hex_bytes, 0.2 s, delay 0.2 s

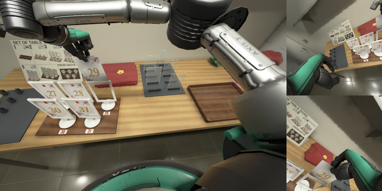R -232 219 382, 7 97 22, -4 -21 98, 0, tips 15 43 123, 24 51 125, 7 52 124, -10 43 56, -22 42 51. L -518 109 6, 1 100 -2, 48 -2 -88, 22, tips 15 -28 124, 24 -65 125, 6 -65 125, -10 -40 66, -21 -39 60. Base. Head -17 48. Camera 561, 1 76 65, 100 -1 0

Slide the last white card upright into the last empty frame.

7E17C391B7F9821809FFF800800800800800800800800800800800800800800800800800800800800800C51800800800800800800800800800800800800800800800800800800800800
